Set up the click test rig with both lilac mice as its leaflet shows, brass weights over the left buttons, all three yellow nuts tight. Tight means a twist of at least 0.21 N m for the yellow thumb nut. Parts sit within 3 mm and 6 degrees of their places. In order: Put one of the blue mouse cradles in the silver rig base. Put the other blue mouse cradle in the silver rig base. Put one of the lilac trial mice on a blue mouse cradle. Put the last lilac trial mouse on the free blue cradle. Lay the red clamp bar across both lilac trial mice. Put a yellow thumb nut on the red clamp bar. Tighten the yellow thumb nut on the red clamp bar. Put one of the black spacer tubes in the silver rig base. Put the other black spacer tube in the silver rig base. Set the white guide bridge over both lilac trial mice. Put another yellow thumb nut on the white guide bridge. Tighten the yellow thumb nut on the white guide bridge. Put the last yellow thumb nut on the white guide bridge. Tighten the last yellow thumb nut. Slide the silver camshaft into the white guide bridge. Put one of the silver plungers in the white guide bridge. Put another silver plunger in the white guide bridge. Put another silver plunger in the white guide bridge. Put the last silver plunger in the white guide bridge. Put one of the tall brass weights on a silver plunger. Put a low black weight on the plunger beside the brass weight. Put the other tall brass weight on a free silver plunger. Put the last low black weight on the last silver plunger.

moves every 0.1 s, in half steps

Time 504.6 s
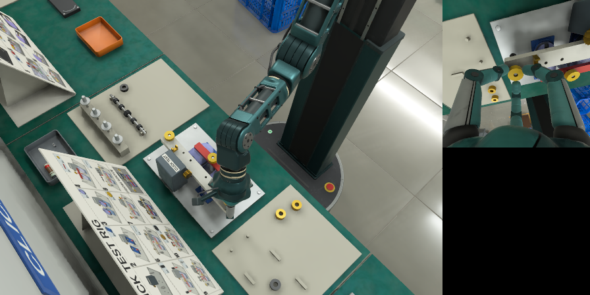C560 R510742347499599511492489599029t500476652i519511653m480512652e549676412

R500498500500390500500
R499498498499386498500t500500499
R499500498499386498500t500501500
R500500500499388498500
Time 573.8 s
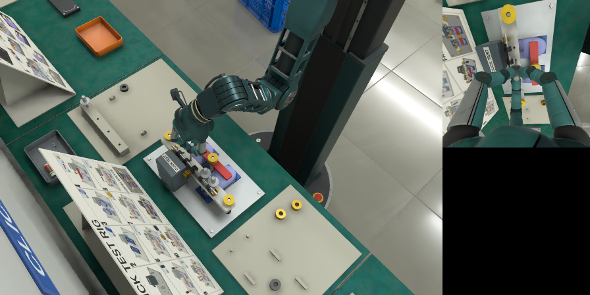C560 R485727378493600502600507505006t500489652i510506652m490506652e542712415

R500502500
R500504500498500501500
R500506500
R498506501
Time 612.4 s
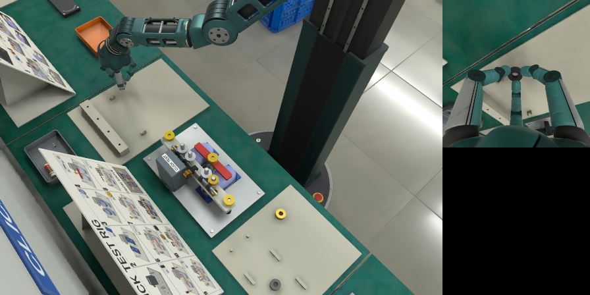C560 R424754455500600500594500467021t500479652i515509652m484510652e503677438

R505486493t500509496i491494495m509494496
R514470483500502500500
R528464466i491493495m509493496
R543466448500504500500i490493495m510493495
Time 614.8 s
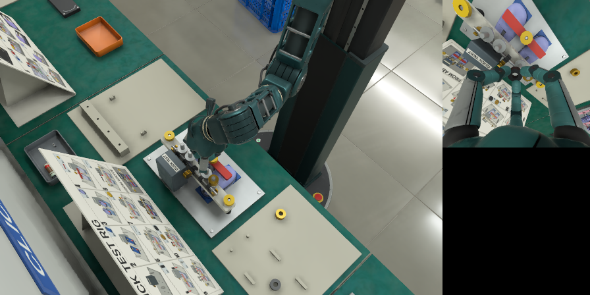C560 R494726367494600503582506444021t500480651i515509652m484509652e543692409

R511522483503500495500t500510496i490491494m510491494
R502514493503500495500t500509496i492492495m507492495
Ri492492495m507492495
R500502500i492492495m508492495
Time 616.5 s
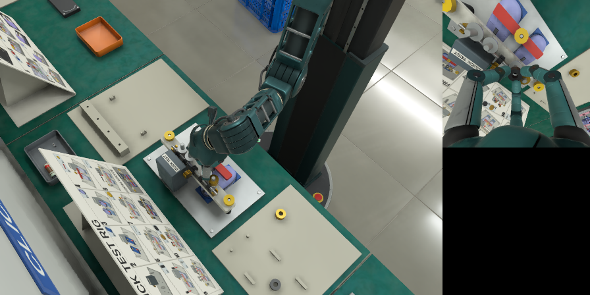C560 R495731366497600503582504443021t500480652i515509652m483510652e544692409

R500508500i493492496m507492496
R500508500i492492495m507492496
R500508500i492492495m507492496
R500506500i492492495m507492496
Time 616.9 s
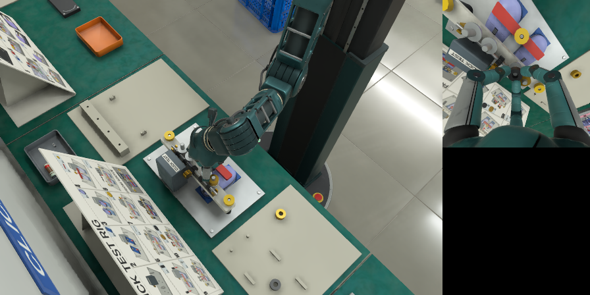C560 R495733366497600503582504443021t500480652i515509652m483510652e544692409

Rt500510496i493492496m507492496
Ri493492496m507492496
R500500500i493492496m507492496
Ri493492496m507492496
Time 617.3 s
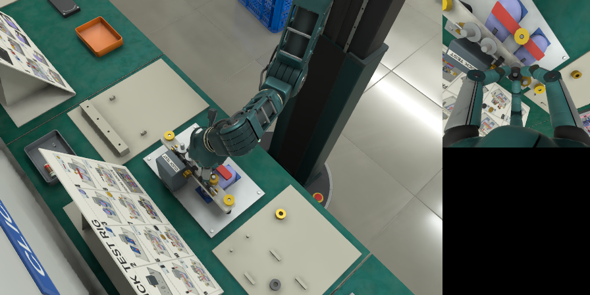C560 R495733365497600503582504443021t500480652i515509652m483510652e544692409

R500502500i493492496m507492496
R497508500i493492495m507492496
R497514500i493492495m507492496
R496514498i493492496m507492496
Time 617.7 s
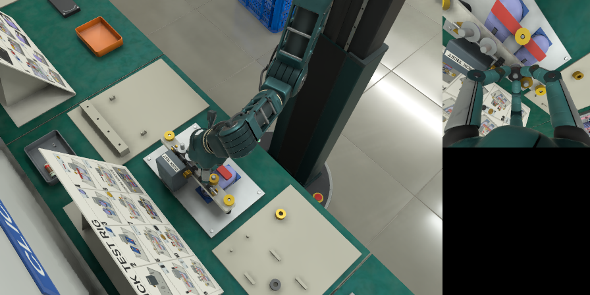C560 R495735365497600503582504443021t500480652i515509652m483510652e544692409

R497514500i493492496m507492496
R499510498i493492496m507492496
R500506500i493492496m507492496
Ri493492496m507492496
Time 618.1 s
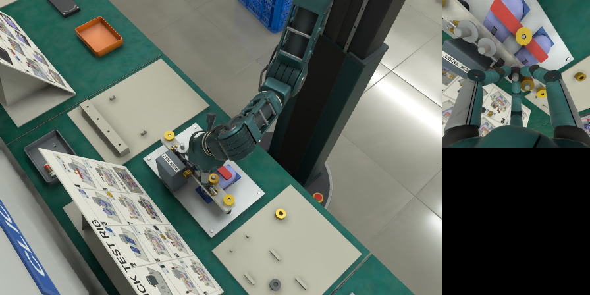C560 R495737365497600503582504443021t500480652i515509652m483510652e544692409

R500502500i493492496m507492496
Ri493492496m507492496
Ri493492496m507492496
Ri493492496m507492496
Ri493491496m507492496
Rt500507497i494494497m505494497
Rt500503499i498498499m502498499
Rt500499500i501500500m499500500
Rt500499500i501501500m499501500
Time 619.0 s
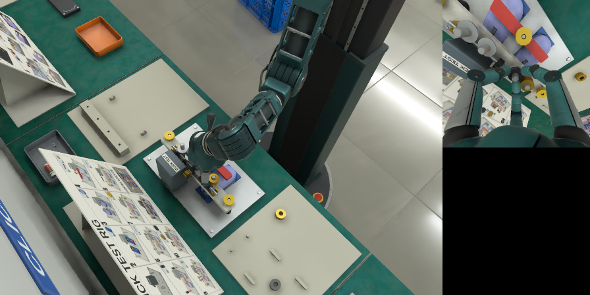C560 R495737365497600503582504443024t500478652i517510652m482510652e544692409

Rt500498500i502501500m498501500
Rt500498500i502501500m498501500
Rt500495500i505503500m496502500
Rt500497500i505503500m496502500
Rt500498500
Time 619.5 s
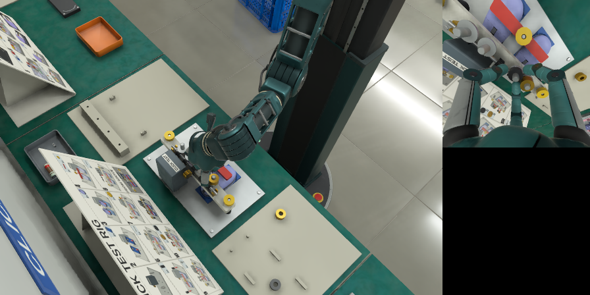C560 R495738365497600503582504443033t500474652i521512652m479512652e544692409

hold
Rt500499500i501501500m499501500
hold
R500496500
R500482500
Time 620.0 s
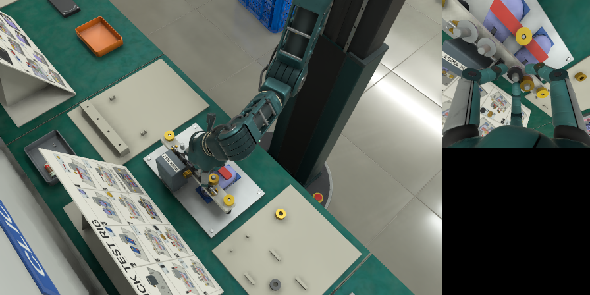C560 R495737365497600503582504443037t500473652i523513652m477513652e544692409

R506466498498498501500
R528460490495494504500
R554466480494488505500
R576488472494480502500
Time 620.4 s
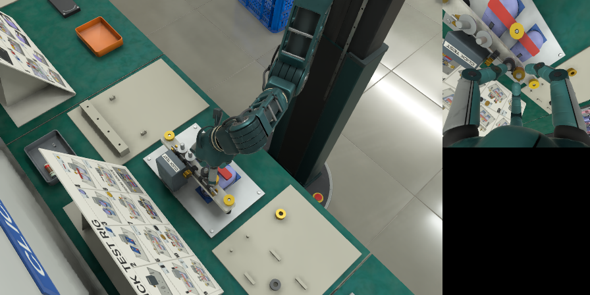C560 R500730363494600500585505447037t500473652i523513652m477513652e546692410

R591512465496474498500
R595528464499470496500
R592534464503468495500
R590536464503468495500
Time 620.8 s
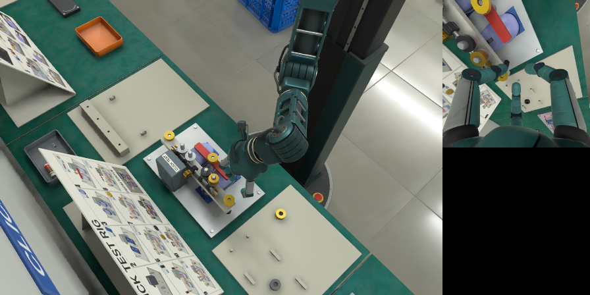C560 R521734355496600499594503467037t500473652i523513652m477513652e552693413

R591538462503470495500
R591540465503474495500
R585540467500476494500
R566540473499482496500
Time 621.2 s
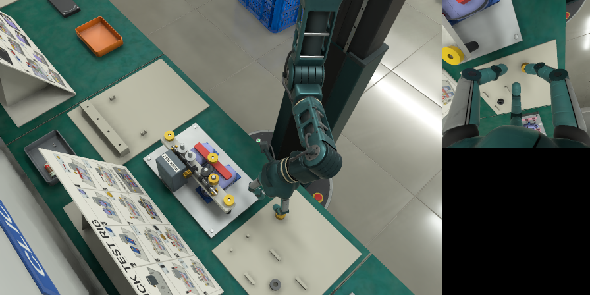C560 R540743347499600501599501487037t500473652i523513652m477513652e556693410

R544538481499490498500
R524528491499496498500
R510518497499498498500
R502510499
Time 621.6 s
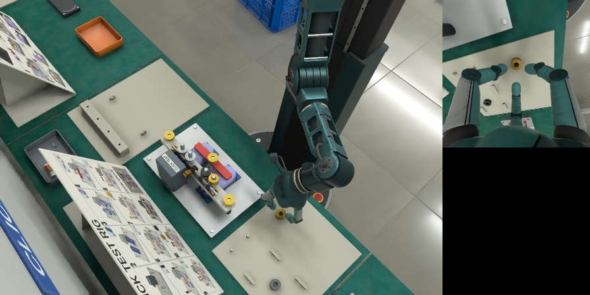C560 R547749345500600500600500492037t500473652i523513652m477513652e558693409

hold
hold
hold
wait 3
R500514500
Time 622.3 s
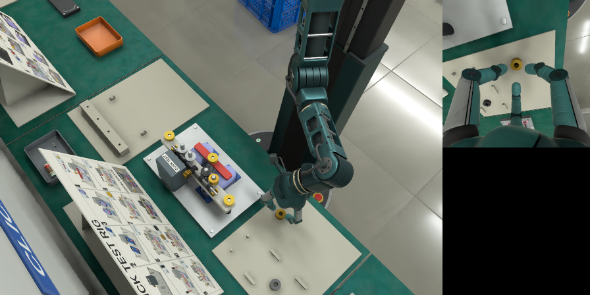C560 R547750345500600500600500492037t500473652i523513652m477513652e557693409

R500528500
R501538502
R500540500
R500534500
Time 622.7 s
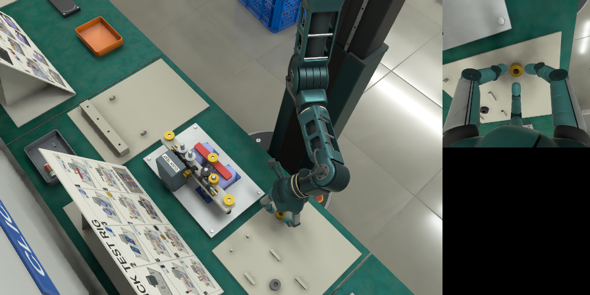C560 R547758345500600500600500492037t500473652i523513652m477513652e558692409

R500522500
R500512500
R500506500
R500504500
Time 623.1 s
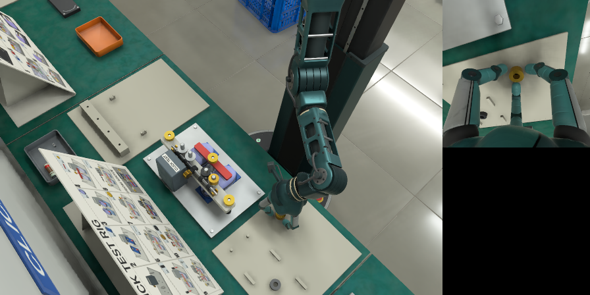C560 R547761345500600500600500492037t500473652i523513652m477513652e558692408

hold
hold
hold
Rt500504500i496498500m504498500
hold
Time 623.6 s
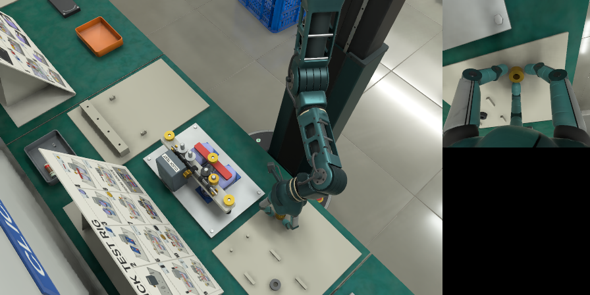C560 R547761345500600500600500492033t500475652i522512652m478513652e558692408

Rt500504500i496498500m504498500
Rt500504500i496498500m504498500
Rt500504500i496498500m504498500
Rt500504500i496498500m504498500
Rt500499500i499499500m501500500
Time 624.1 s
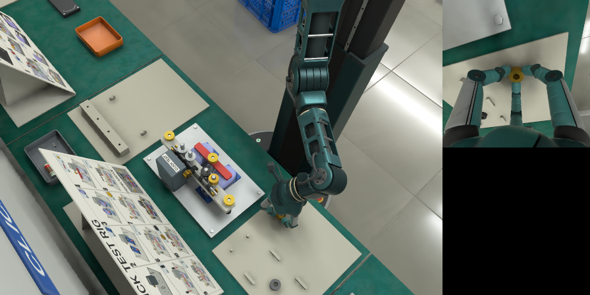C560 R547761345500600500600500492025t500479652i518510653m482510653e558692408

Rt500504498i493496497m506496497
Rt500509496i487493493m513493493
R500500500t500513494i484491491m516491491
R500498500
R500494500t500511495
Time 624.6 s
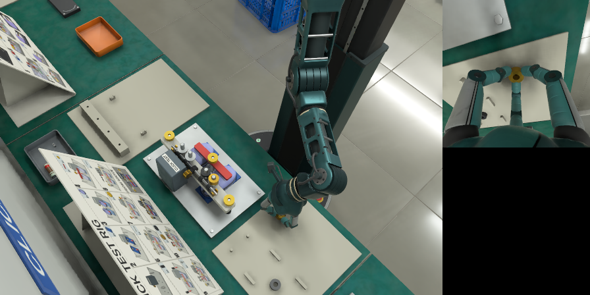C560 R547761345500600500600500492021t500481651i516509652m483510652e558692408

R500490500
R500486500
R500480500
R500476500
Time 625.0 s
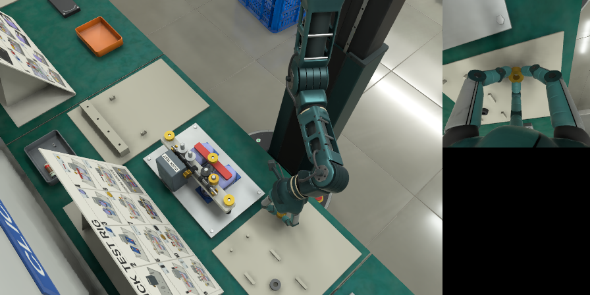C560 R547757345500600500600500492021t500481651i516509652m483510652e558692409

R500476500
R500480500
R500486500
hold
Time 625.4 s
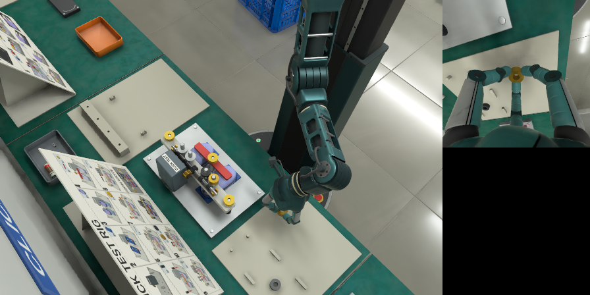C560 R547754345500600500600500492021t500481651i516509652m483510652e557693409

hold
hold
R491484505
R481466511
R460458521
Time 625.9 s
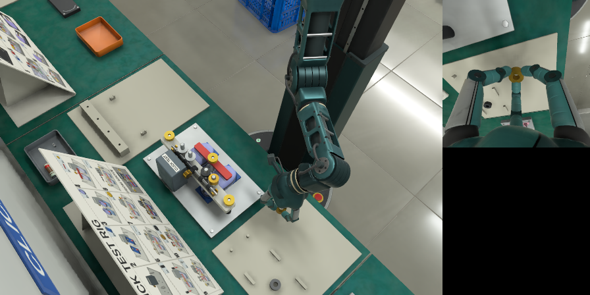C560 R545750346500600500600500492021t500481651i516509652m483510652e557693410

R441458532
R424458540
R415458545
R411460546
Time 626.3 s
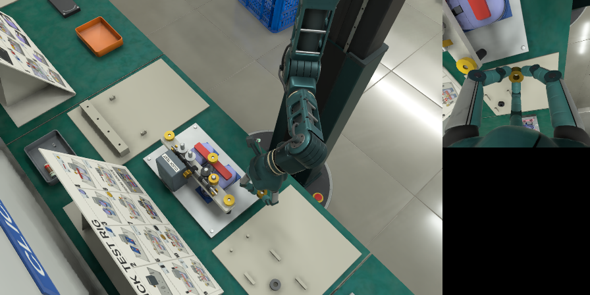C560 R529741354500600500600500492021t500481651i516509652m483510652e554694417

R411460546
R411460546
R411460546
R409462548
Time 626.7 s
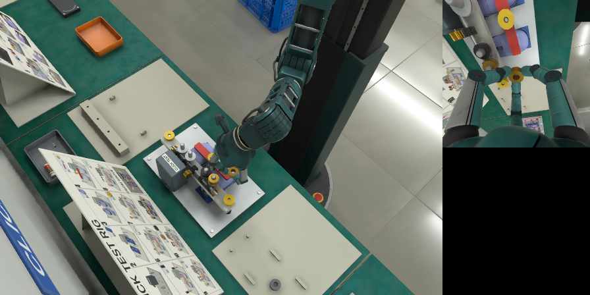C560 R510732364500600500600500492021t500481651i516509652m483510652e552694421

R409462548
R408468546
R412476545
R430494535
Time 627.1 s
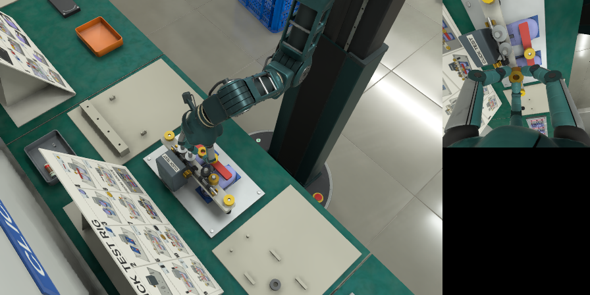C560 R490725375501600500600499492021t500481651i516509652m483510652e547694419

R451512526
R473520515
R491518505500500500500
R500510500
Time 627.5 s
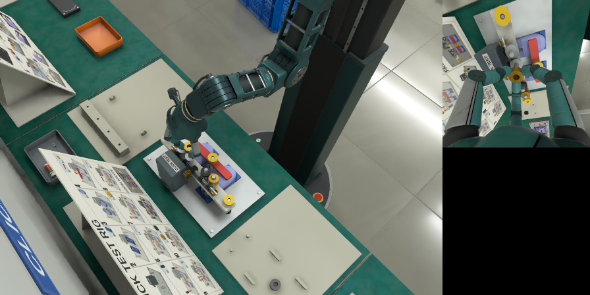C560 R483728378501600500600499492021t500481651i516509652m483510652e545694419

hold
hold
hold
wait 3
R502506499
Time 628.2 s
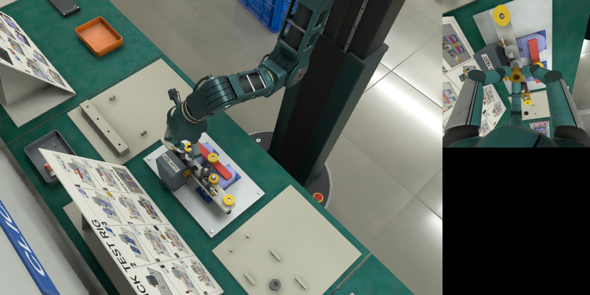C560 R483729378500600500600500492021t500481651i516509652m483510652e546694420

R502514499
R501514502
R501508502
R500506500
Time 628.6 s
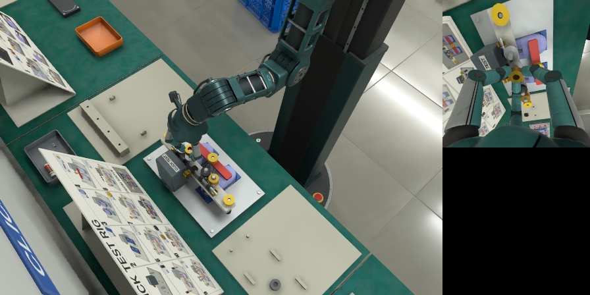C560 R483731378501600500600499492021t500481651i516509652m483510652e546694420

R499508498
R500508500
R500506500
hold
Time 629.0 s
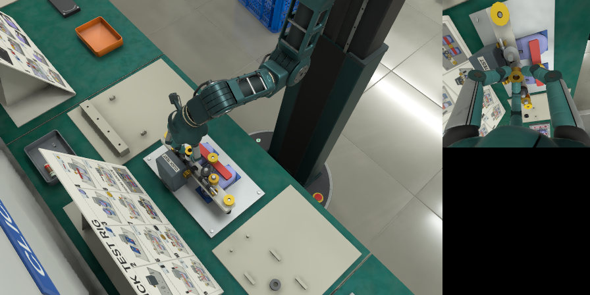C560 R483733378500600500600499492021t500481651i516509652m483510652e547694421

R500500500i485493492m516490491
Ri485493492m516490491
Ri485493492m515490491
R500502500i485493492m515490491
R500508500i485493492m515490491
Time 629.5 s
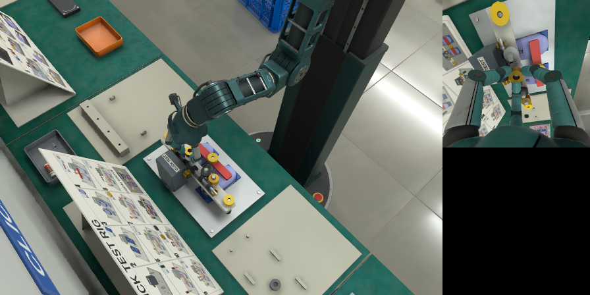C560 R483734378500600500600500492021t500481651i516509652m483510652e547694421

R500514500i485493492m515490491
R499516498i485493492m515490491
R499514498i485493492m515490491
R499510498i485493492m515490491
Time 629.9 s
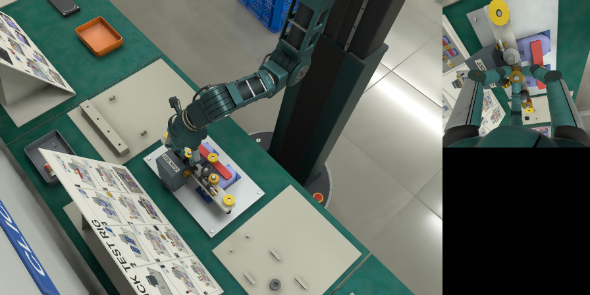C560 R483737378500600500600500492021t500481651i516509652m483510652e547694421

R500506500i485493492m515490492
Ri485493492m515490492
Ri485493492m515490491
Ri485493492m515490491
Ri485493492m515490491
Ri485493492m515490491
Ri485493492m515490491
R500502500t500508497i488495494m512492494
Rt500503499i496498498m504497498
Rt500499500i501500500m499500500
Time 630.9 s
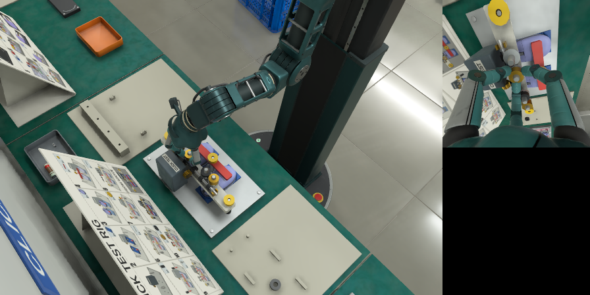C560 R483737378500600500600500492022t500481652i517510652m483510652e547694421

Rt500499500m499501500
Rt500498500i501501500m499501500
R500500500t500498500i502501500m498501500
Rt500495500i505503500m496502500
Rm496502500
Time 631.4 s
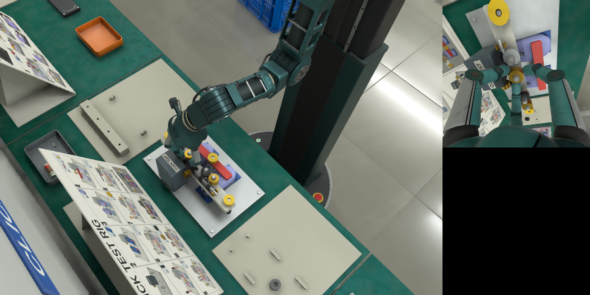C560 R483737378500600500600500492031t500476652i521512652m479512652e547694421

hold
Rt500498500
Ri501501500
hold
R500498500
R500484500
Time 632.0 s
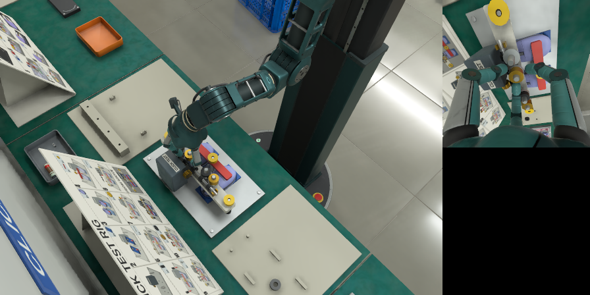C560 R483737378501600500600499492037t500473652i523513652m477513652e547694421

R503466497
R513454481500494500500
R524452464500488500500
R540468442500482500500
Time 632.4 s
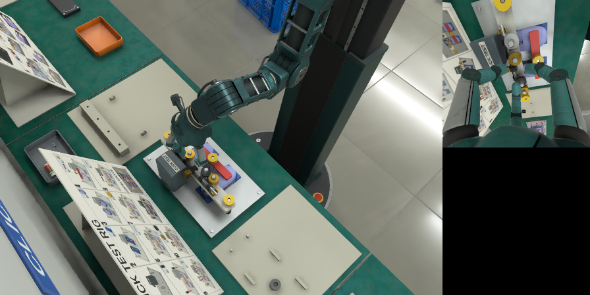C560 R487727373500600500600500498037t500473652i523513652m477513652e546694419

R553488426500474500500
R557504418500470500500
R555512420500468500500
R555516422500466500500
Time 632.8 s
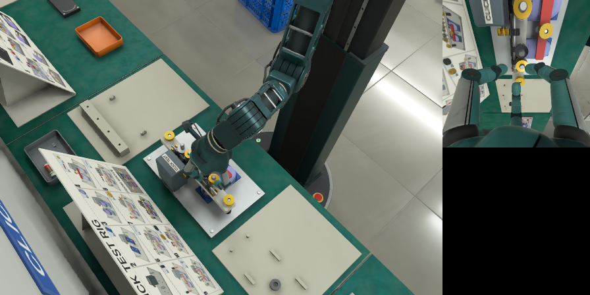C560 R499729355499600501598500521037t500473652i523513652m477513652e547693414

R553516426499464498500
R550516429499464498500
R549518430499466498500
R549518430499466498500
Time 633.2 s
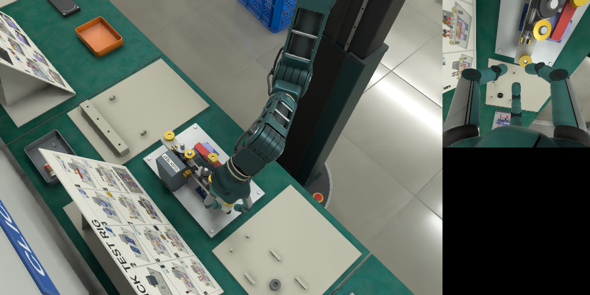C560 R510732339500600501589500546037t500473652i523513652m477513652e547692408

R549518430499466498500
R549516430497466500500
R550516429497466500500
R552518428500464500500
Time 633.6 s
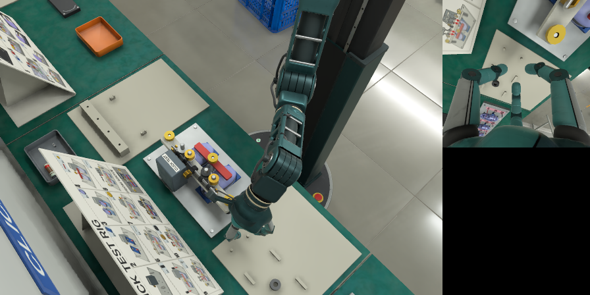C560 R521736324500600500573500568037t500473652i523513652m477513652e548690400

R553518426500466500500
R555518422499468498500
R556518421497468500500
R555522422497470500500
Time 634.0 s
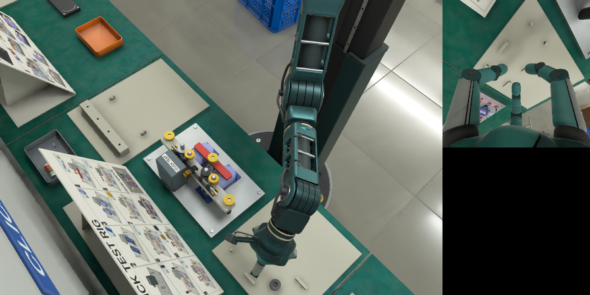C560 R533741307499600501554500584037t500473652i523513652m477513652e550685389

R550528429499476498500
R534536450499484498500
R519540473497492500500
R507532489
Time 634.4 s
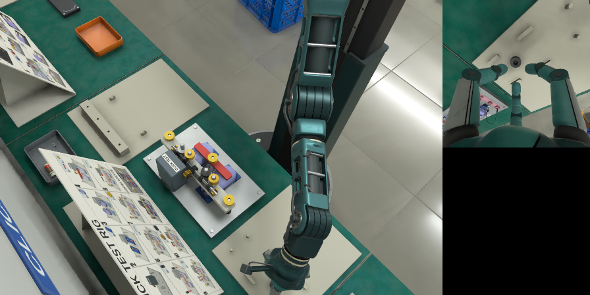C560 R540748297500600501545500589037t500473652i523513652m477513652e552678378

R500520497
R498510501
hold
R498500501500500500500
hold
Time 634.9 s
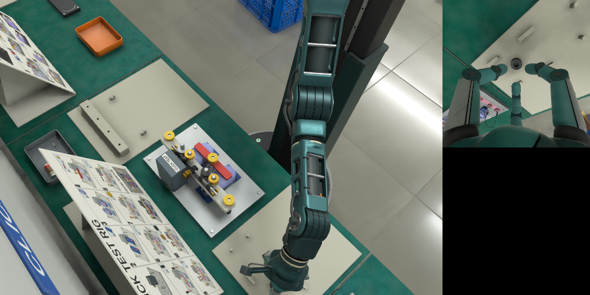C560 R540750297500600500545500589037t500473652i523513652m477513652e552678377

hold
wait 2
R500514500
R500530500
R500538500
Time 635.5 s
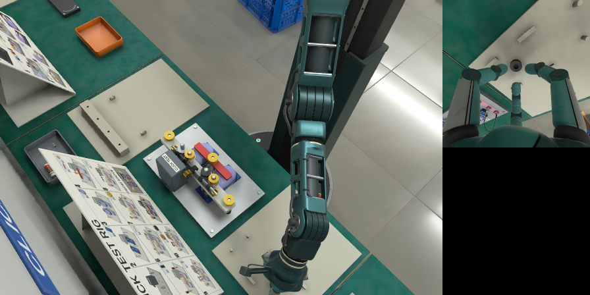C560 R540754297500600500545500589037t500473652i523513652m477513652e552677376

R500540500
R500534500
R500522500
R500512500
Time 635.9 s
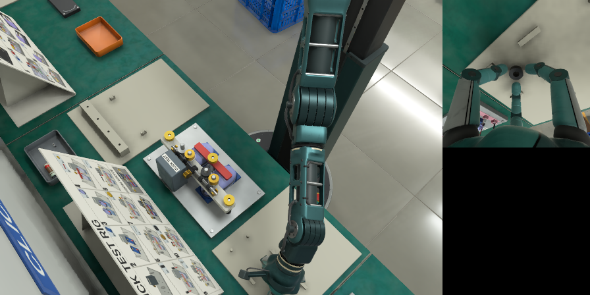C560 R540761297500600500545500589037t500473652i523513652m477513652e552673372

R500506500
hold
hold
hold
Rt500504500i496498500m504498500
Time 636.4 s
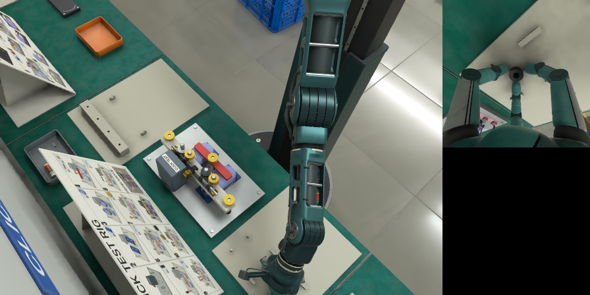C560 R540761297500600500545500589037t500473652i523513652m477513652e552672371

hold
Ri496498500
Rt500504500i496498500m504498500
Ri496498500
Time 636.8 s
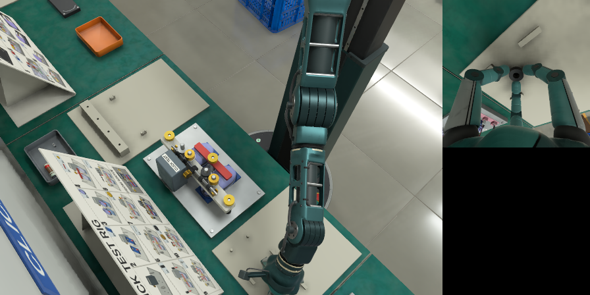C560 R540761297500600500545500589027t500478652i519511652m481511652e552673371

Rt500504500i496498500m504498500
Rt500499500i499500500m501500500
Rt500504498i494497497m506496497
Rt500509496i488493493m512493493
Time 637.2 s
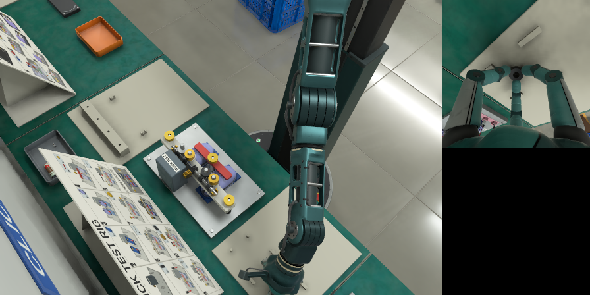C560 R540761297500600500545500589023t500480652i517510652m483510652e552673371

Rt500513495i484491491m516491491
hold
R500496500t500511495
R500490500
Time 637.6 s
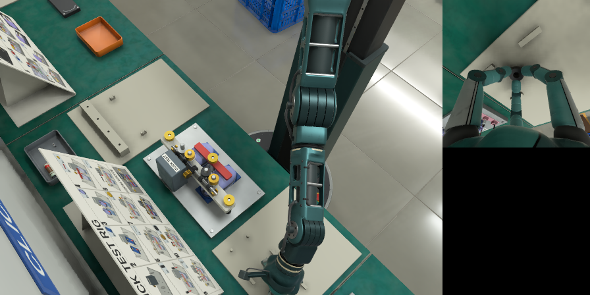C560 R540761297500600500545500589021t500481652i517510652m484509651e552673371

R498486501
R500480500
R500476500
R501476502
